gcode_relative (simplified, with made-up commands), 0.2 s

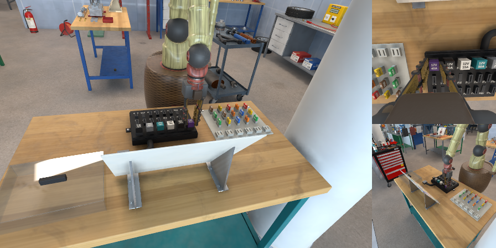R 481 28 79, 1 0 -100, 13 -99 0, 32. Camera 1174 -133 606, -77 16 -61, 13 99 9

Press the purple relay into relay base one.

G91 G1 X-1.5 Y3.0 Z16.7 A0.0 B0.0 C0.0 S19.8
